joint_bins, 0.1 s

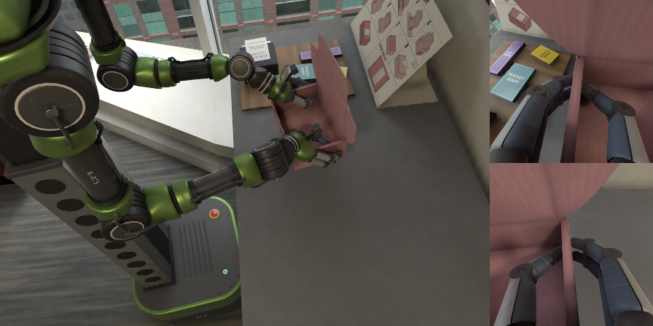R joints -10 -12 103 45 -43 58, 564 -105 912, 82 -5 -57, -2 -100 6, 4, tips 0 -16 143, 12 6 146, -12 6 146. L joints -12 -12 103 34 -40 68, 566 128 905, 80 16 -58, 11 -99 -11, 4, tips 0 20 144, 12 -1 146, -12 -1 146. Torso joints 708. Base. Camera 304 -641 1789, 2 55 -84, 97 -21 -11

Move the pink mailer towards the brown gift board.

127 129 127 126 129 130 0 128 128 128 128 128 128 128 128 128 130 128 127 130 127 126 0 128 128 128 128 128 128 128 128 128 128 128 127 128
